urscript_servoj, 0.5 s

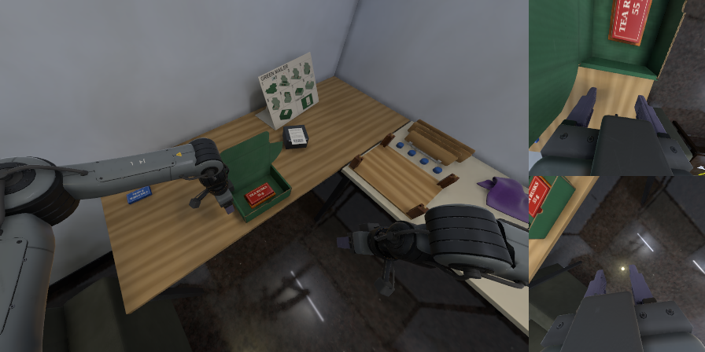R joints 87 69 -83 144 -83 -7 165, 344 -250 211, 21 12 -97, 0 -99 -12, 44. L joints 97 27 -113 93 -70 5 99, 512 151 126, 2 0 -100, -83 -55 -2, 71. Torso joints 415. Base. Head 0 57. Camera 230 0 754, 54 0 -84, 0 -100 0
servoj([1.5142, 1.2077, -1.4471, 2.5123, -1.4544, -0.1246, 2.8807]) # right
rq_move(136) # right
servoj([1.6983, 0.4663, -1.9704, 1.6173, -1.2218, 0.0818, 1.7279]) # left
rq_move(63) # left
set_torso([0.415])
set_base([0.000, 0.000, 0.0000])
set_head([0.0014, 1.0004])

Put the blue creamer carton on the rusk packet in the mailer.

servoj([1.5107, 1.2066, -1.4498, 2.5105, -1.4531, -0.1304, 2.8794]) # right
servoj([1.7551, 0.7331, -2.0505, 1.7464, -1.1954, 0.0253, 1.5630]) # left
set_torso([0.416])
set_base([0.000, 0.000, 0.0001])
set_head([0.0036, 0.9993])
